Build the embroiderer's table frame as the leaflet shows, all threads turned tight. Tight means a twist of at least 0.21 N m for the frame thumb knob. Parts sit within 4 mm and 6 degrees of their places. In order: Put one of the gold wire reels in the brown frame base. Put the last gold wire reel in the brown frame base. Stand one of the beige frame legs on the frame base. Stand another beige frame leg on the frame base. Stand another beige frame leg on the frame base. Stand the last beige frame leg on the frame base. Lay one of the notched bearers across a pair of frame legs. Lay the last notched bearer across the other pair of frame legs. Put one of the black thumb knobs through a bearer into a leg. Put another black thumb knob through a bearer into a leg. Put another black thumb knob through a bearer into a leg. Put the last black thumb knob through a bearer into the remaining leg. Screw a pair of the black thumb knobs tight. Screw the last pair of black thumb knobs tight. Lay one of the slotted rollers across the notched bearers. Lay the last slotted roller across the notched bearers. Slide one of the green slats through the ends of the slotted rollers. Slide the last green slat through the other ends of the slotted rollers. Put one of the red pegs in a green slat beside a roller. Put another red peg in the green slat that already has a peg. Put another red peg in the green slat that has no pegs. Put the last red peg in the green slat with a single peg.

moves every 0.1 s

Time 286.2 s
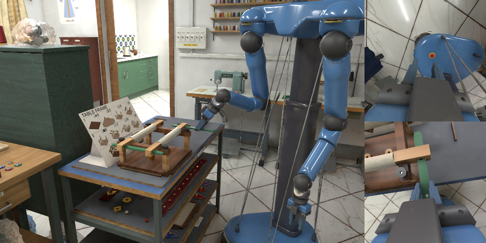C517 R516626618447582522539500592023e610598648 L630720532500600500440500580038e671599561

R471499512
R477499510
R484499507500500501517
R492500503
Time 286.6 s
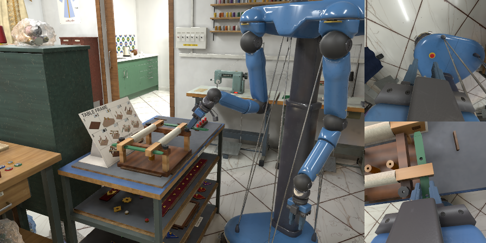C517 R504626623447582522539500592023e606600641 L630720532500600500440500580038e671599561

hold
hold
hold
hold
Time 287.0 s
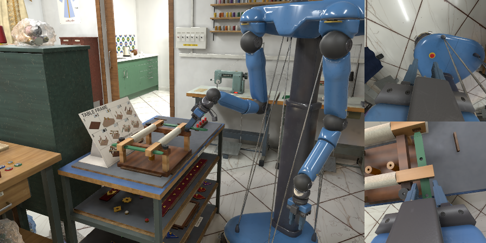C517 R503626623447582522539500592040e605601640 L630720532500600500440500580038e671599561

R501500500
R508500497501500501500
R516500494501500503500
R522501491501500504500
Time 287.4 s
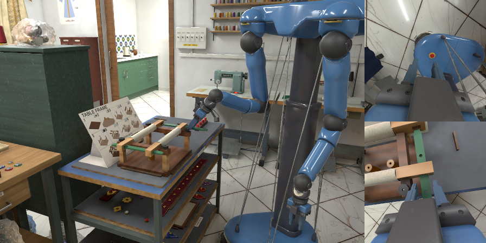C517 R507626622445580523539500592040e608599644 L630720532500600500440500580038e671599561

R525502489502500504500
R526502489502500504500
R524502490502500504500
R518501492501500503500
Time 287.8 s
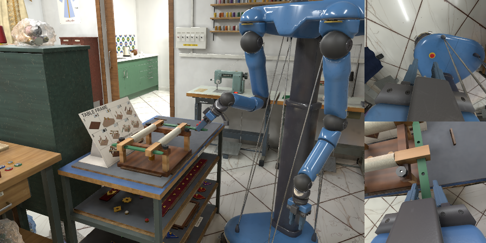C517 R518627617440576525539500592040e611596657 L630720532500600500440500580038e671599561

R512501495501500502500
R506501497
hold
hold
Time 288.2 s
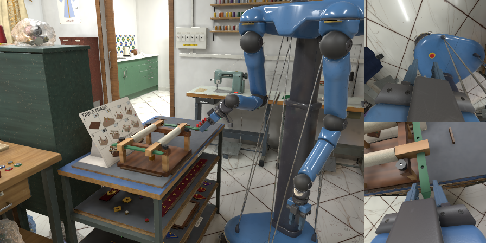C517 R521627616438574526539500592040e609595661 L630720532500600500440500580038e671599561

R500500500500500500460
hold
hold
hold
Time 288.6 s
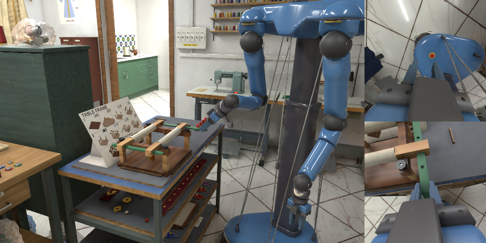C517 R521627616438574526539500592023e609595661 L630720532500600500440500580038e671599561

hold
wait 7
R498499500
R496498500
R494499501
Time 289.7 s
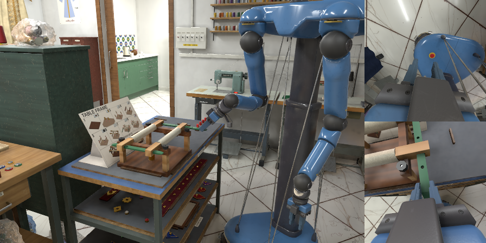C517 R520627616439574526539500592023e609595660 L630720532500600500440500580038e671599561

R493499503
R493499503500500501500
R493499503
R494500503
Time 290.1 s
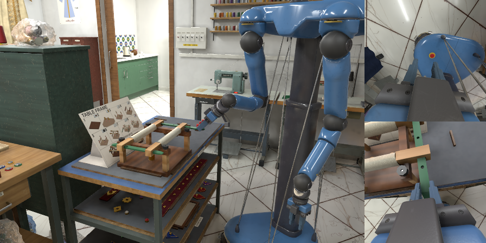C517 R517627617438574526539500592023e610596657 L630720532500600500440500580038e671599561

R495500502
R497500501
hold
hold
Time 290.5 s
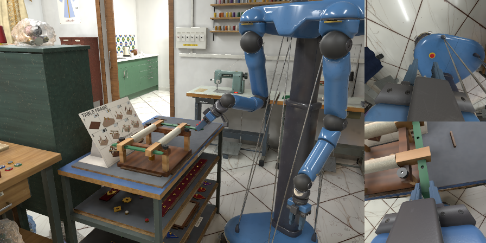C517 R516627618438574526539500592023e611596656 L630720532500600500440500580038e671599561

R491500504
R481500508
R476499510
R476499510
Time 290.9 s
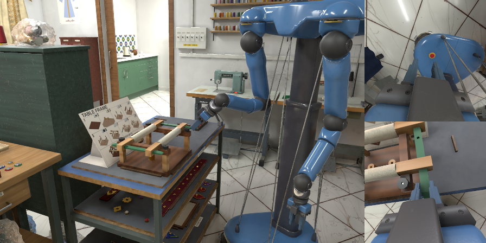C517 R508627621438574526539500592023e611598649 L630720532500600500440500580038e671599561

R479500509
R484500507
R491499504
hold
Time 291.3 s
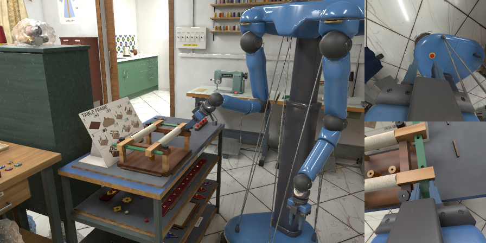C517 R502627624438574526539500592023e608599644 L630720532500600500440500580038e671599561

hold
hold
hold
R500500500500500500516
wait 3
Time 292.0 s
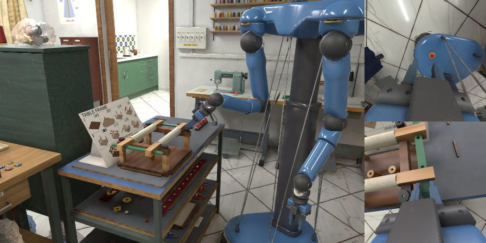C517 R502627624438574526539500592030e608599644 L630720532500600500440500580038e671599561

hold
hold
R501498500
R508492497
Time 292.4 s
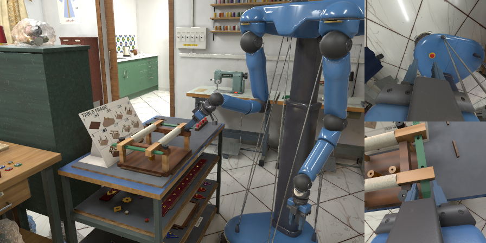C517 R503626624438574526539500592039e608599644 L630720532500600500440500580038e671599561

R515485494
R517479494499502499500
R514475498498504499500
R506478508496507498500
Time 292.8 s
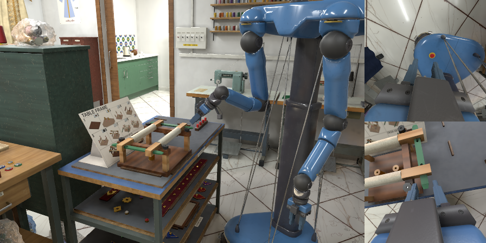C517 R509617622440575527543502590039e609599647 L630720532500600500440500580038e671599561

R497485519494511496500
R488494532492516495500
R483501544491520494500
R483506552492522494500
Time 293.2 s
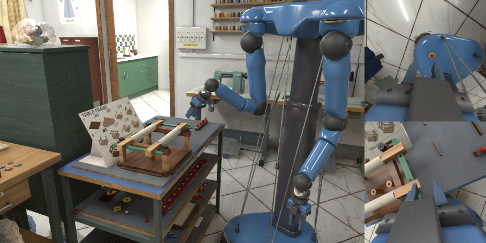C517 R505615636452582530562508578039e602602636 L630720532500600500440500580038e671599561

R485508556493522495500
R489510559494522495500
R493511560495522496500
R498511561497521496500
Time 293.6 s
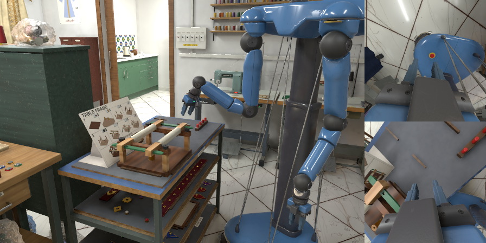C517 R499620665471589535587509549039e588603631 L630720532500600500440500580038e671599561

R502511561498520496500
R507512560498520497500
R511512559499520497500
R515511559501519497500
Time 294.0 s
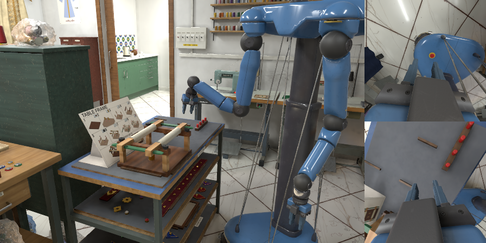C517 R502624688485591538597506524039e577603635 L630720532500600500440500580038e671599561

R518511558501519497500
R523512557502518497500
R526512555503517497500
R530512553503517498500
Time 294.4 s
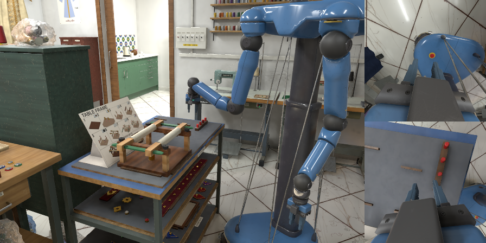C517 R513630716502591542600501493039e571602642 L630720532500600500440500580038e671599561

R533512551503517498500
R536513548504517498500
R537513546504516498500
R534514538504513498500
